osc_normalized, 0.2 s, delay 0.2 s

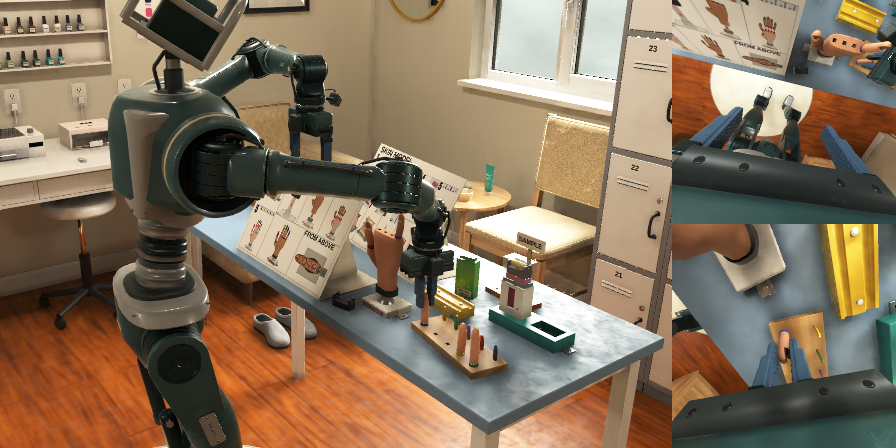R 524 -152 74, 0 -1 -100, 100 2 0, 16. L 336 65 356, 0 0 -100, 21 -98 0, 110. Base. Camera -262 -1443 806, 38 86 -35, 92 -40 1

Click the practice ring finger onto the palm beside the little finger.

[0.001, 0.000, 0.131, 0.003, 0.014, -0.153, 1.00, 0.000, 0.000, 0.000, 0.000, 0.000, 0.000, -0.99, 0.000, 0.000, 0.000]
